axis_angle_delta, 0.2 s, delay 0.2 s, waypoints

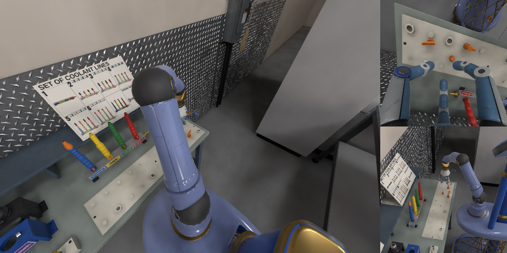R 388 -296 139, 0 1 -100, 23 97 1, 43, tips 0 -30 147, 26 15 147, -25 15 146. Base. Camera -9 90 730, 43 -52 -74, -77 -64 0

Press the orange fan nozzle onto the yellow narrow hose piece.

position: -2.5 -5.4 -4.5; rotation: -0.15 -0.08 0.99 3.1; gripper: 4.3; thumb: 0.0 0.1 0.0; index: -0.1 -0.1 0.0; middle: 0.0 0.0 0.0
base: 0.0 0.0 0.0
